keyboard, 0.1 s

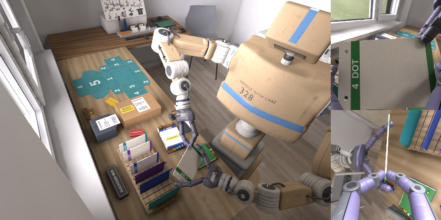R 146 668 452, 21 70 -68, -58 65 49, 0, tips 0 -8 145, 0 6 146. L 135 723 391, -81 21 54, 51 -21 84, 126, tips 0 91 135, 0 -91 136. Base. Camera 914, 5 72 69, 100 -7 0

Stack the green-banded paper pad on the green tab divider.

-
